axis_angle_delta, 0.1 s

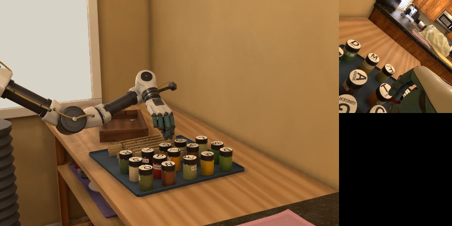R 485 -602 120, -8 -19 -98, -38 -90 21, 9, tips 15 35 124, 24 59 125, 6 59 126, -10 40 66, -21 39 60. Base. Camera -716 -1652 637, 73 63 -26, 65 -76 -1

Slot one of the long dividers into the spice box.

position: -0.1 -0.1 0.0; rotation: 0.83 -0.55 -0.08 0.1; gripper: 0.9; thumb: 0.0 0.0 0.0; index: 0.0 0.0 0.0; middle: 0.0 0.0 0.0; ring: -0.1 0.0 0.0; little: 0.0 0.0 0.0
base: 0.7 4.2 1.5
